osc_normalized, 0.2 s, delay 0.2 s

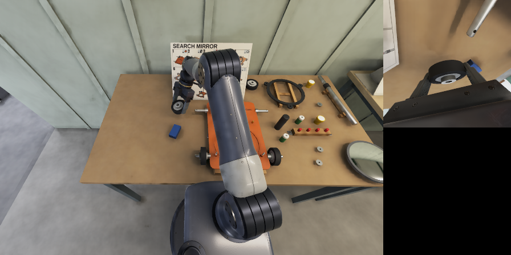R 565 220 61, -33 29 -90, -78 -61 9, 78. Base. Head 0 57. Camera 11 153 716, 54 0 -84, 0 -100 0

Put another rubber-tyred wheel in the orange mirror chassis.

[-0.012, -0.060, 0.026, -0.367, -0.157, -0.162, -0.11, 0.000, 0.000, 0.000, 0.000, 0.000]
